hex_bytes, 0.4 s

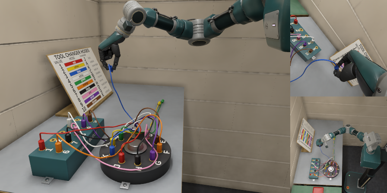R -137 147 804, 3 98 18, -100 3 0, 3, tips 17 34 124, 16 59 126, 6 45 63, -10 43 56, -22 42 51. Base. Camera 404, 0 32 95, 100 -1 0

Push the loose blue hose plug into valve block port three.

BF9A1A70A7D9B0A83BFFF800800800800800800800800800800800800800800800800800800
